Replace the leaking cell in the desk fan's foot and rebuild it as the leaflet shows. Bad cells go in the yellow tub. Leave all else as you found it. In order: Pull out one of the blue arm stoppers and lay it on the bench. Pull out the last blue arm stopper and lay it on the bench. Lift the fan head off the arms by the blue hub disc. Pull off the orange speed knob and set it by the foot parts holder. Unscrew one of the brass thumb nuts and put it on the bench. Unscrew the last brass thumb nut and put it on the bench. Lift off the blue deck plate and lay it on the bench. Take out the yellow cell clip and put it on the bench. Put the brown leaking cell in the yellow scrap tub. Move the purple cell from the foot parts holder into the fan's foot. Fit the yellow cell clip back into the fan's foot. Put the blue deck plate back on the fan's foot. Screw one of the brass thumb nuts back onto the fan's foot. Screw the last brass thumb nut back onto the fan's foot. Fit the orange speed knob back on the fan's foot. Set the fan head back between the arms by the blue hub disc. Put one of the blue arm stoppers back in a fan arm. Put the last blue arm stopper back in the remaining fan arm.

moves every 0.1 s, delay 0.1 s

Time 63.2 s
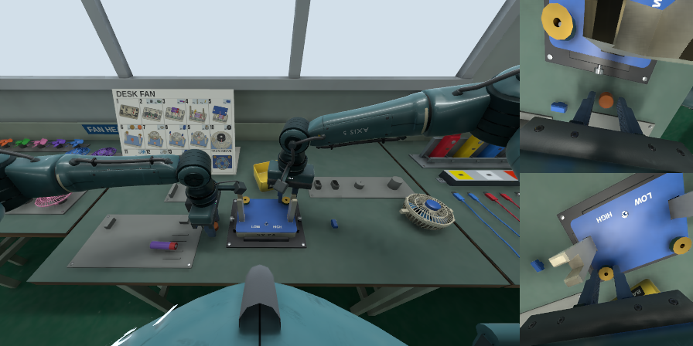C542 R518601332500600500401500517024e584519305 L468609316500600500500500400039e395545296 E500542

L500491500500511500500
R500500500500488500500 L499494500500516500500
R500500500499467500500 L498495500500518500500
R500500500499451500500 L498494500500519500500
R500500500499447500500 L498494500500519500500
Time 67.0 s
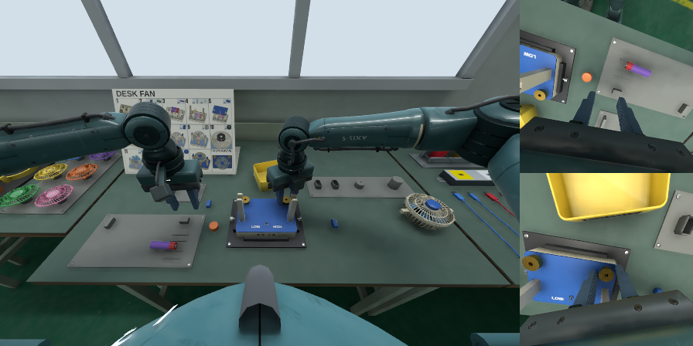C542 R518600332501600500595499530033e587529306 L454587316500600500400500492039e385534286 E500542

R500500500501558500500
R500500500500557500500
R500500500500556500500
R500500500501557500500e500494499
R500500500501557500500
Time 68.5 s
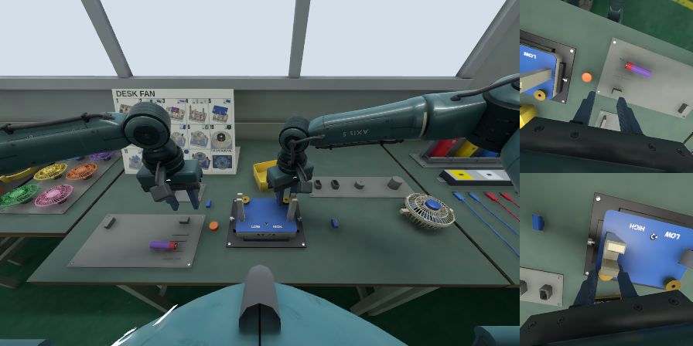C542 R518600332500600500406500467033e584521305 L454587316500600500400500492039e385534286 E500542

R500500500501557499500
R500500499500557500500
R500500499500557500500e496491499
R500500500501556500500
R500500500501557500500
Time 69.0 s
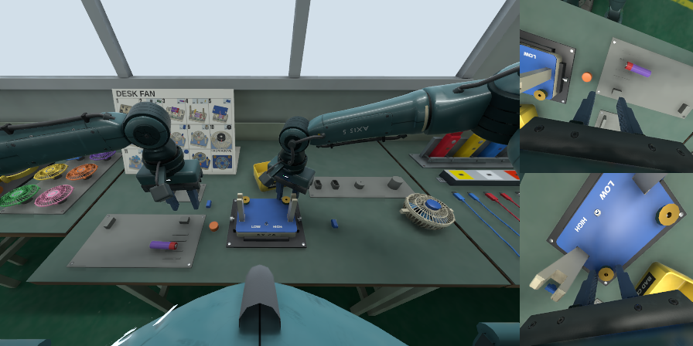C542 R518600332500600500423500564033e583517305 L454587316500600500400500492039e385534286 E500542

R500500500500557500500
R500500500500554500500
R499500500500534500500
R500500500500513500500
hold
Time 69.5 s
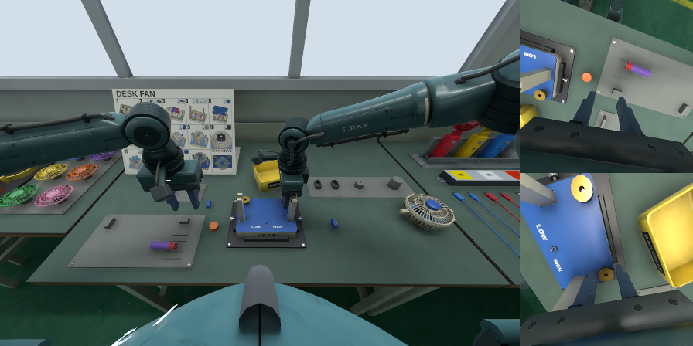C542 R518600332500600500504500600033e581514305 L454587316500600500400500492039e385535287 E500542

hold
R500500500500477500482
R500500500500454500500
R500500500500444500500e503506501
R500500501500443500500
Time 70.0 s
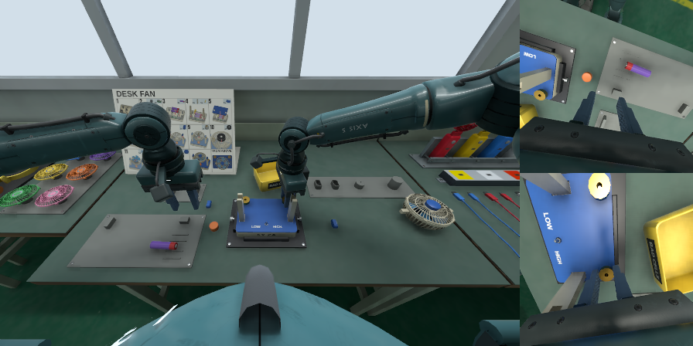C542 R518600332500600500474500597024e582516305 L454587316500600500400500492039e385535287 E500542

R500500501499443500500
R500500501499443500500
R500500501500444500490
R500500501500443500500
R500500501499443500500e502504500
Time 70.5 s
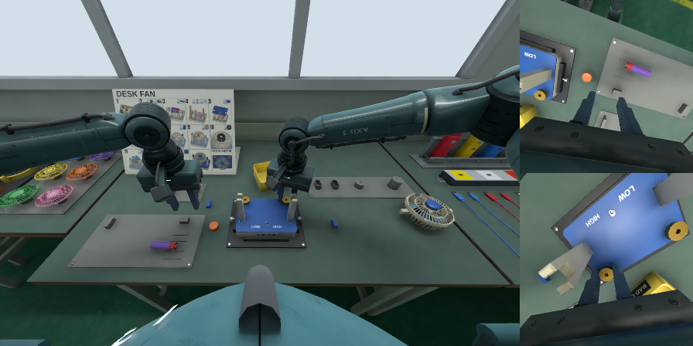C542 R518600331500600500404500527023e584520305 L454587316500600500400500492039e385535287 E500542

R500500501499443500500
R500500501499444500500
R500500501500443501500
R500500501499443501500
R500500501499443500500e500504501
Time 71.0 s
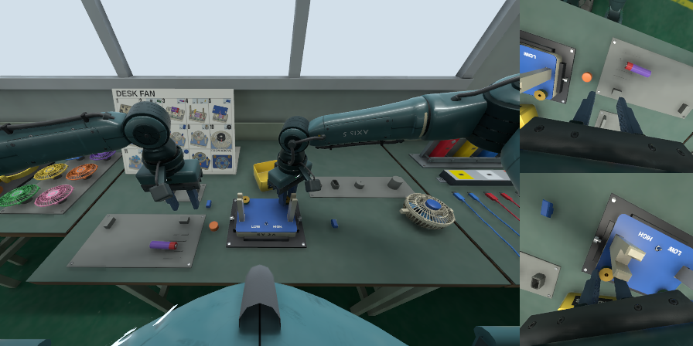C542 R518600331501600500427501431023e585522306 L454586316500600500400500492039e385534287 E500542

R500500501499444500500
R500500501499443501500
R500500501499444501500
R500500501499444500500e501502500
R500500501499444500500
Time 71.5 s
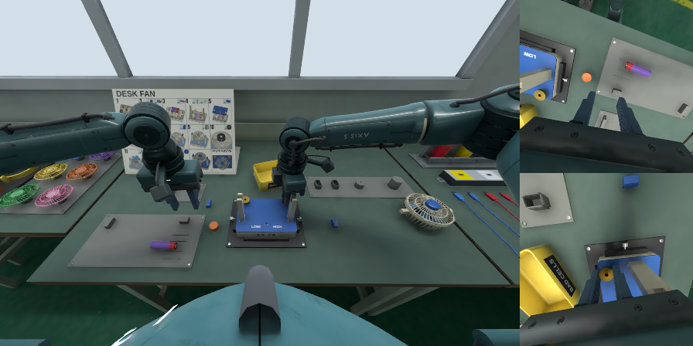C542 R518600332500600501522500402023e586526306 L454587316500600500400500492039e385534287 E500542

R500500501499443500500
R500500501499443500500
R500500501499444500500
R500500501499444499500e498501501
R500500500499443499500
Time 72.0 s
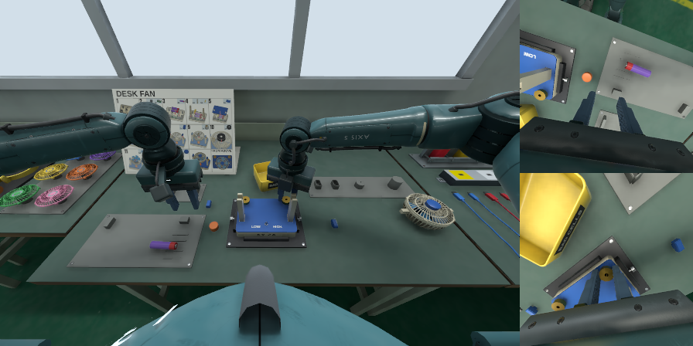C542 R518600332500600500595500468023e587528306 L454587316500600500400500492039e385534287 E500542

R500500500499443500500
R501500500499443500500
R501500501499444500500
R501500501499448500500e500500500
R501500501500466500500
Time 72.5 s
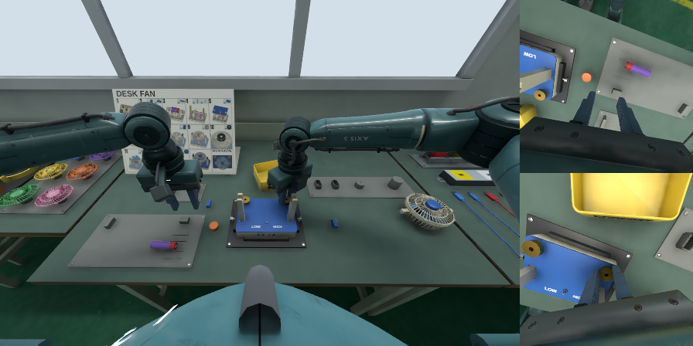C542 R518600332500600500576500565023e587530306 L454587316500600500400500492039e385534287 E500542

R501500501500487500500
hold
hold
R500500500500500500500
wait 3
R501500500500524500510
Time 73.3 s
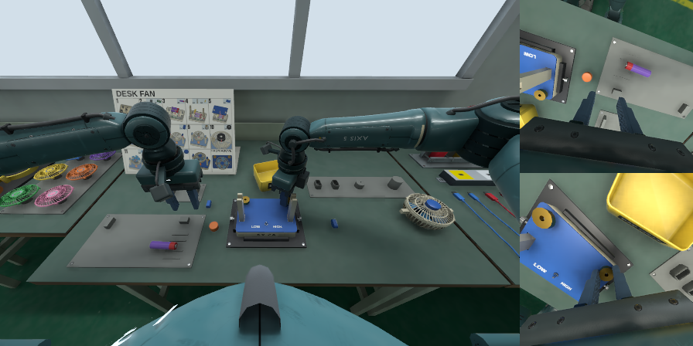C542 R518600332500600500552500585023e587529306 L454587316500600500400500492039e385534286 E500542

R501500501500547500500
R500500501500556500500
R500500500501556499500
R500500500501557499500e498494500
R500500500501557500500
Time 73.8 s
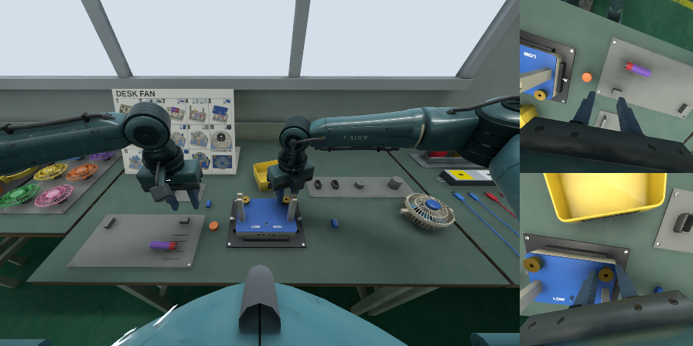C542 R518600332500600500596500528033e587529306 L454587316500600500400500492039e385534286 E500542

R500500500500557501500
R500500499500557500500
R500500500500556500500e498494500
R500500500501557500500
R500500500501557500500
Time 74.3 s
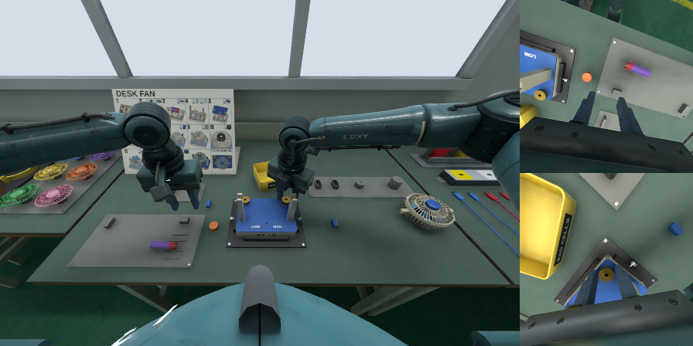C542 R518600332500600500573500432033e586527306 L454587316500600500400500492039e385534286 E500542

R500500500500557500500
R500500500500556500500e497494500
R500500500501557499500
R499500500501557499500
R499500500501557500500
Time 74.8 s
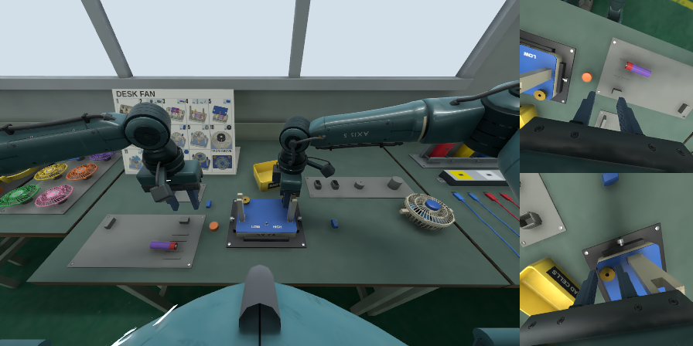C542 R518600332500600500479500402033e585524306 L454587316500600500400500492039e385535287 E500542

R500500500501556500500
R500499500500557500500e498493499
R500500500500557500500
R500500500501556500500
R500500500501556500500
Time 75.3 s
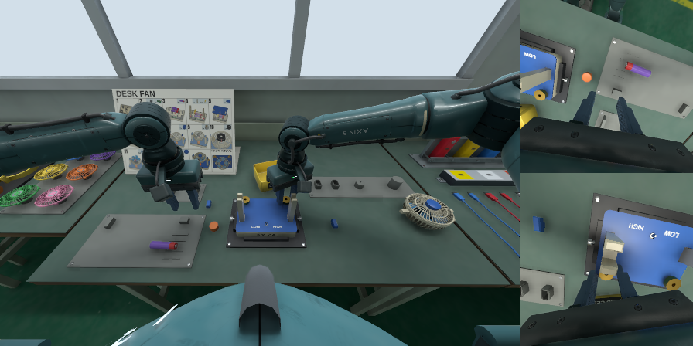C542 R518600332500600500405500469033e584521305 L454587316500600500400500492039e385534286 E500542

R500500500501557500500e496491499
R500500500500557500500
R500500499500557500500
R499500500500557500500
R500500500500557500500
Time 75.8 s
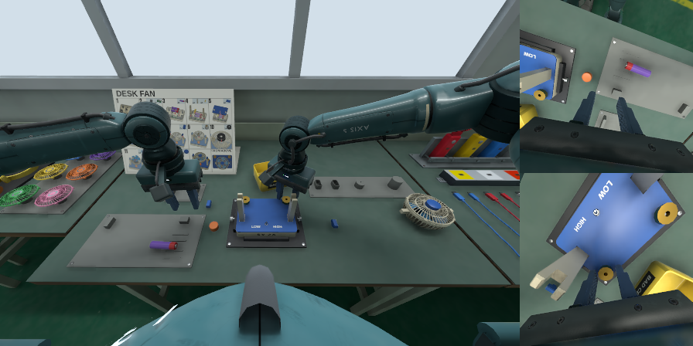C542 R518600332500600500424500565033e583517305 L454586316500600500400500492039e385534286 E500542

R500499500500557500500e494490499
R500500500500553499500
R500500500500534499500
hold
hold
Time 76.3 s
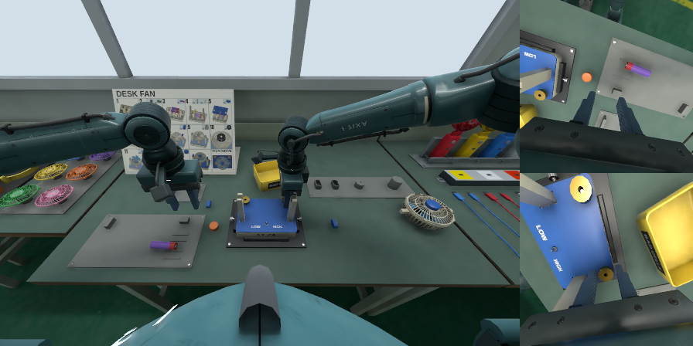C542 R518600332501600500505500600033e581513305 L454587316500600500400500492039e385534286 E500542

hold
R500500500500477500482
R500500500500454500500
R500500500500444501500
R500500501500443501500
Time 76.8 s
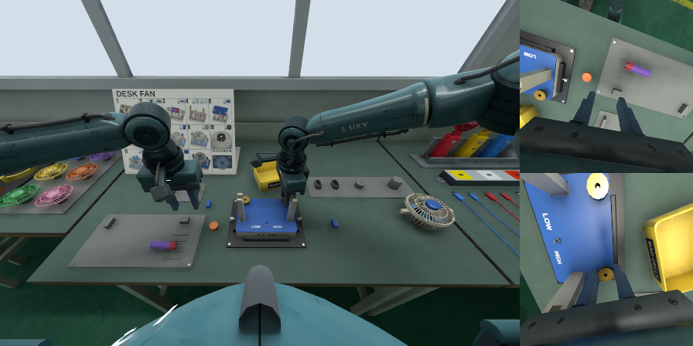C542 R518600332501600500475500597024e581515305 L454587316500600500400500492039e385535287 E500542

R500500501500443500500
R500500501500444500500e501505501
R500500501499443500500
R500500501499443500500
R500500501500443500500
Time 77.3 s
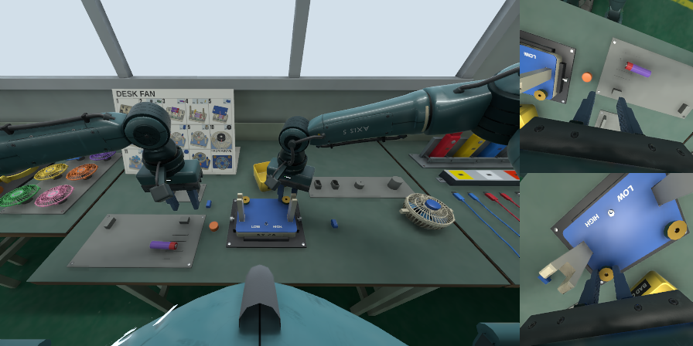C542 R518600331500600500404500528023e584519305 L454587316500600500400500492039e385535287 E500542

R500500501500443500500
R500500501499444501500
R500500501499443501500e502504500
R500500501499443500500
R500500501500443500500
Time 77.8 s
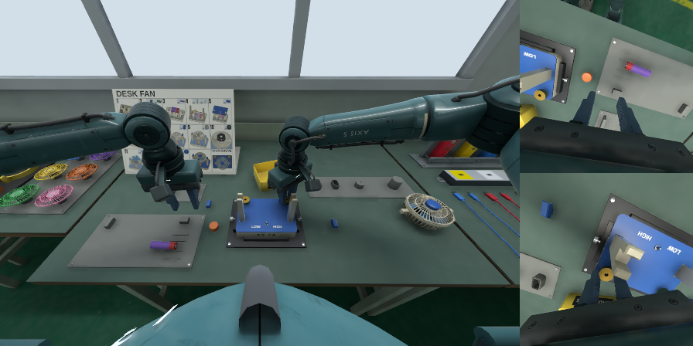C542 R518600331500600500427500432023e585522306 L454587316500600500400500492039e385534287 E500542

R500500501499443501500
R500500501499443501500
R500500501499443500500e502503500
R500500501499443500500
R500500501499444500500
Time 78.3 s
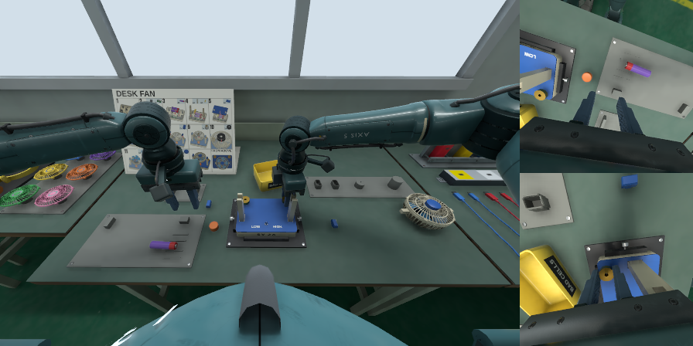C542 R518600332500600500521500402023e586525306 L454586316500600500400500492039e385534287 E500542

R500500501499443500500
R500500501499443500500e501503500
R500500501499443500500
R500500500499443500500
R500500500499443500500e501502500
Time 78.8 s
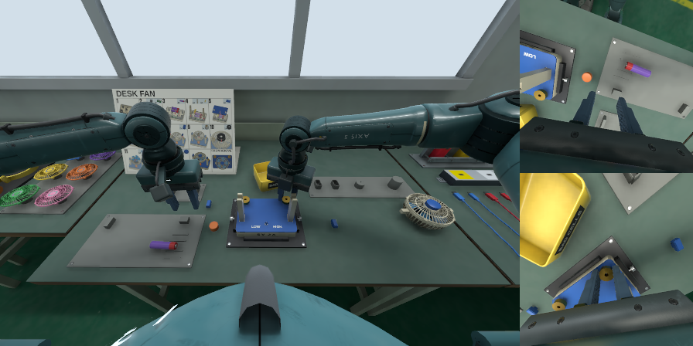C542 R518600332500600500595500468023e587527306 L454587316500600500400500492039e385534287 E500542

R500500500499444500500
R501500500499443500500
R501500501499443500500
R501500501499447500500e500500500
R501500501500466500500
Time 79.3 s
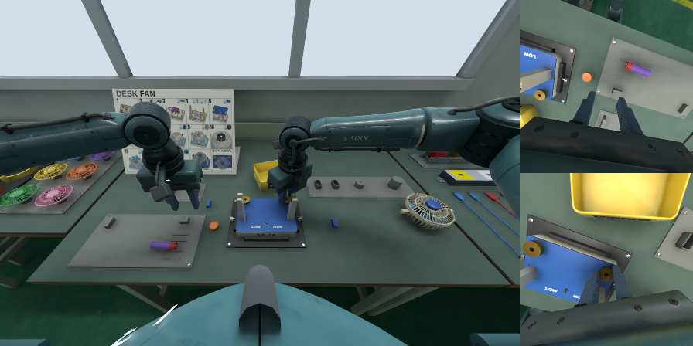C542 R518600332500600500577500564023e587529306 L454587316500600500400500492039e385534287 E500542

R501500501500487500500
hold
hold
R500500500500500500500
hold
hold
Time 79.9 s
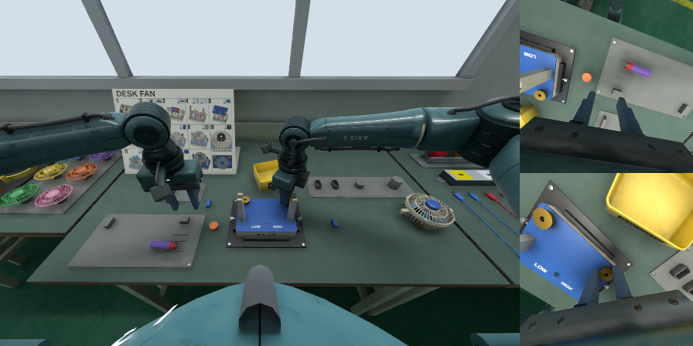C542 R518600332500600500553500585023e587529306 L454587316500600500400500492039e385534286 E500542

hold
R501500500500524500510
R501500501500547499500
R501500501500556499500
R500500500501556500500e498495500
R500500500501557500500
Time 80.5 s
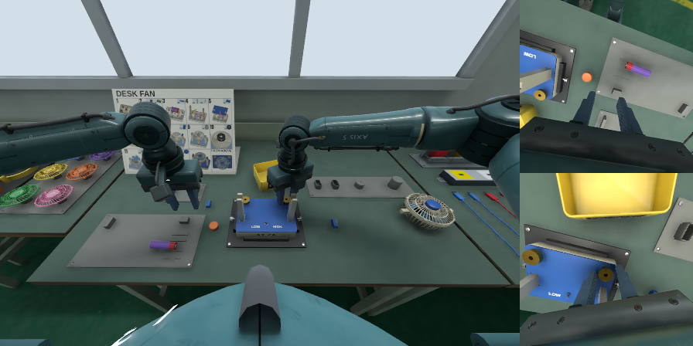C542 R518600332500600500593500537033e587529306 L454587316500600500400500492039e385534286 E500542

R499500500501557500500
R500500500500557500500
R500500500500557500500
R500500500501557500500e500493499
R500500500501556500500
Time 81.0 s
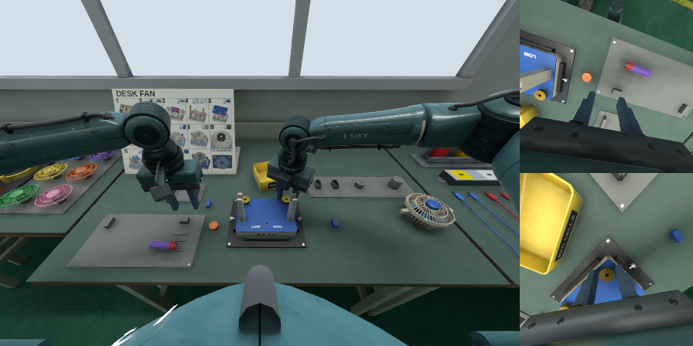C542 R518600332500600500579500439033e586527306 L454586316500600500400500492039e385534286 E500542

R500500499501557500500
R500500500500557500500
R500500500500556500500e497494500
R500500500501557500500
R499500500501557500500
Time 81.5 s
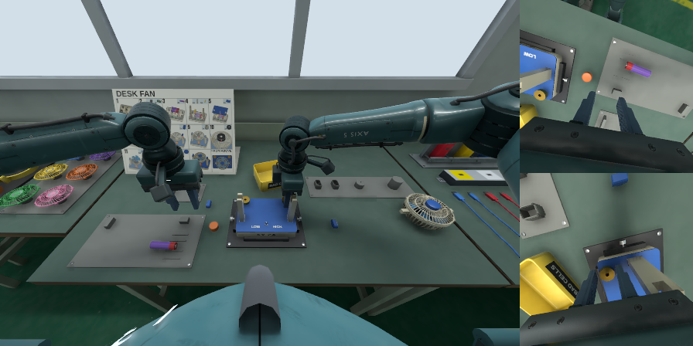C542 R518600332500600500488500401033e586524306 L454587316500600500400500492039e385534286 E500542

R500500500500557500500
R500500500500557500500
R500500500501556500500e497492499
R499500500501557499500
R500499500500557500500
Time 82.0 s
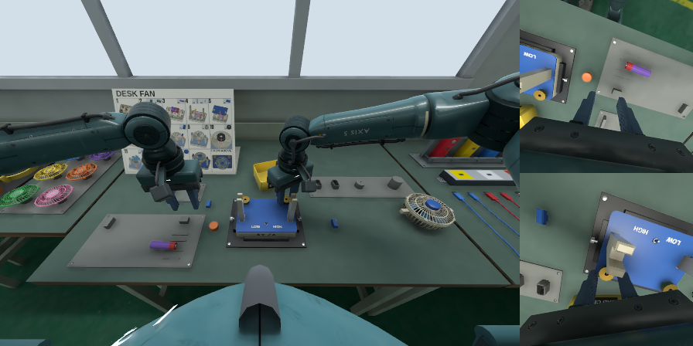C542 R518600332500600500409500459033e585521305 L454586316500600500400500492039e385534286 E500542

R500500500500556500500
R500500500500556500500e497492499
R499500500501557500500
R500500500501557499500
R500500499500556500500
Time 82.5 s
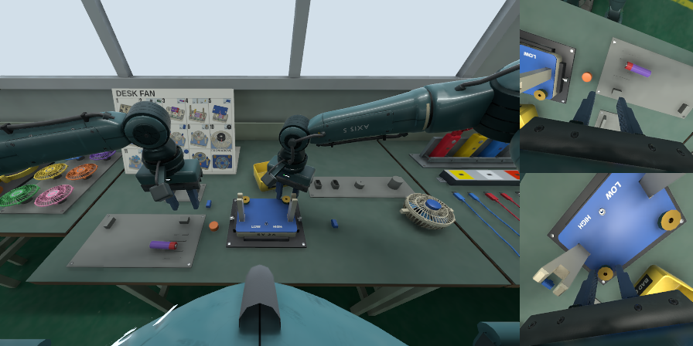C542 R518600332500600501418500558033e583517305 L454586316500600500400500492039e385534287 E500542

R500500500500557500500
R500500500500557500500e496489498
R500500500500552500500
R500499500500534500500
hold
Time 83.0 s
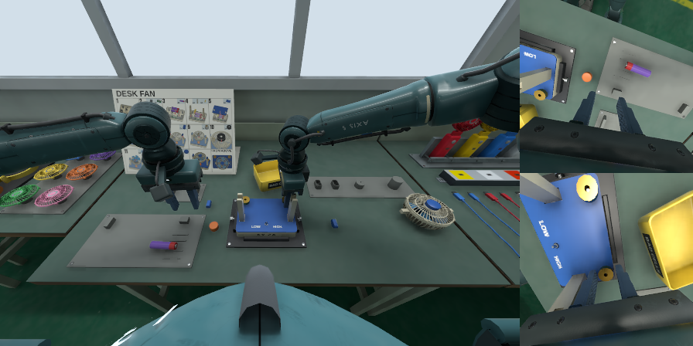C542 R518600332500600500502500600033e581513304 L454587316500600500400500492039e385534287 E500542

R500500500
hold
R500500500500496500482
R500500500500477500500
R500500500500456500500
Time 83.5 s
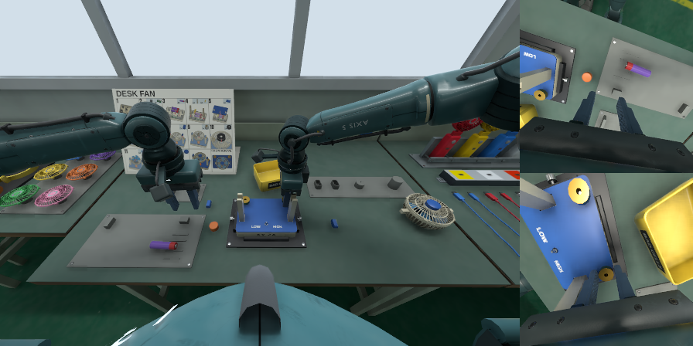C542 R518600332500600500501500600025e581513304 L454587316500600500400500492039e385534286 E500542

R500500501500446500500
R500500501500444500500
R500500501500443500500
R500500501500443500500e503507501
R500500501499444500500
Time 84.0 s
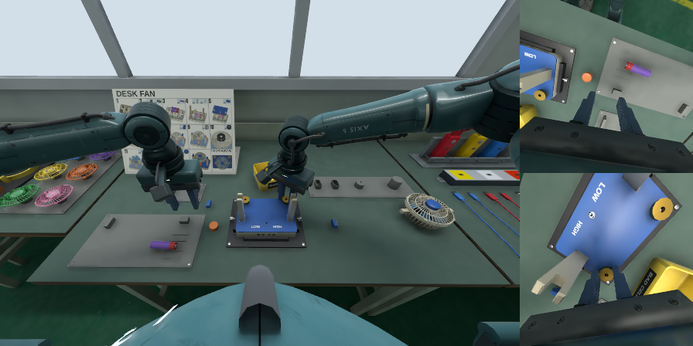C542 R518600331500600500417500556023e583517305 L454587316500600500400500492039e385534287 E500542

R500500502499443500500
R500500502499444500500
R500500502500444500500e502503500
R500500502500444501500
R500500502500443501500
